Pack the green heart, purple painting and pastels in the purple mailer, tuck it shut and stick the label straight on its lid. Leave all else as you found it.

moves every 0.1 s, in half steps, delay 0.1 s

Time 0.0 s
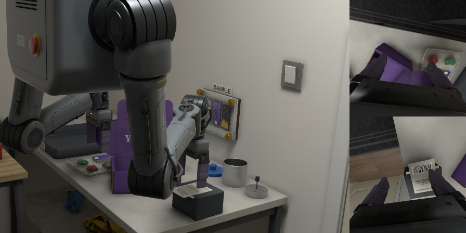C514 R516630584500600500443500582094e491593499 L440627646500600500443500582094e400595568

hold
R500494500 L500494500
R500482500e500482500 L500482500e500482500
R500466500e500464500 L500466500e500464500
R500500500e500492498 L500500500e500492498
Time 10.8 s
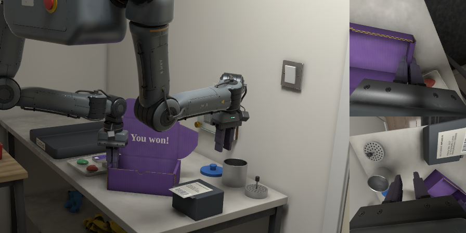C514 R544620631495600504422499438028e490572562 L452647648500600500402500517009e375575605

L505500535500536500500
L507500537502536500500
L509500535502534500500
L511500533500534500500
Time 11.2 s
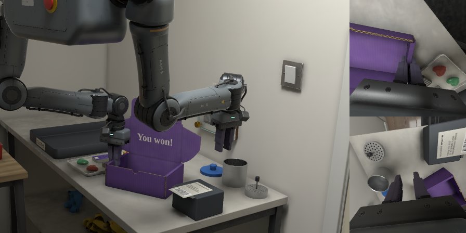C514 R544620631495600504422499438028e490572562 L453647656500600500410500544009e379575607

L513498531500536500500
L515498531500536500500
L518500530500536500500
L520500528500536500500
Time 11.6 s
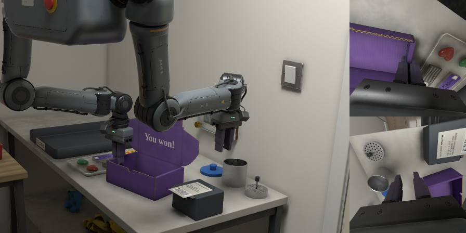C514 R544620631495600504422499438028e490572562 L456647663500600500425500566009e384576610

L522500526500536500500
L524500526500534500500
L526498524500534500500
L528498522502536500500
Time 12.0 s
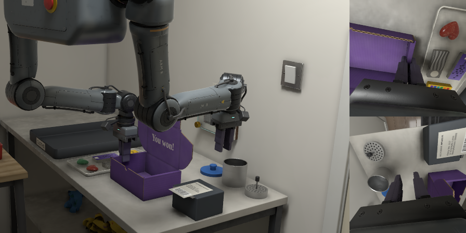C514 R544620631495600504422499438028e490572562 L461647669500600500446500584009e390577616

L527500518502534500521
L515500511500520500500
hold
hold
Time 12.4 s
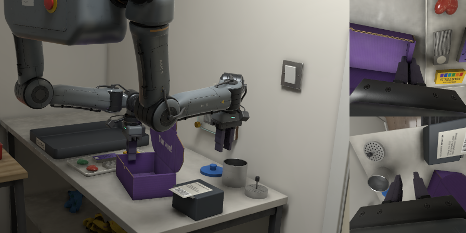C514 R544620631495600504422499438028e490572562 L466647673500600500466500594009e394576621

hold
hold
hold
hold
R516498501500484500500 L496470502500498500528
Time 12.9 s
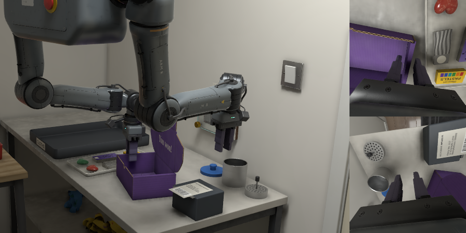C514 R544620631495600504422499438028e490572562 L466647673500600500466500594030e394576621

R532494503500468500500 L485444507500496500500
R540492503502464498500 L456452520500490500500
R534494503502466500500 L421474532500482500500
R518498501502478500500 L405490534500478500500
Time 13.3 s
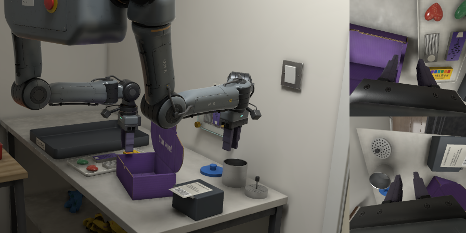C514 R550619631495600504437500422028e494571565 L459638676500600500461500592052e392577617

L407500536500476500500
L407512538500476500500
L408522539500476502500
R502500500 L413530535500476502500
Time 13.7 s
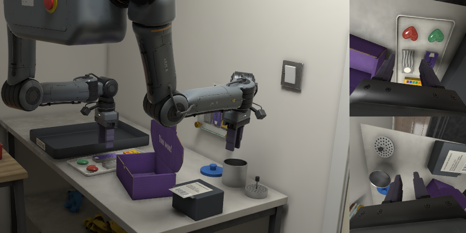C514 R552619631494600504442500418028e496570566 L438639684501600500445500584058e388576610

L415534535500478500500
L425534530500482500500
L442530523502484500500
L469516513
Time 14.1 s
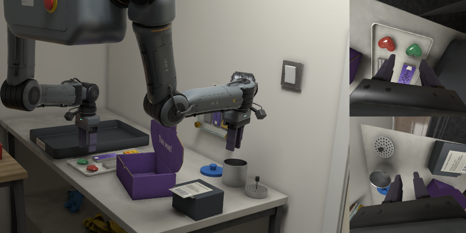C514 R552619632494600504442500418028e496570566 L421646691501600500433501574058e387576609

L490504503
R500500500 L500500502
hold
L500504500
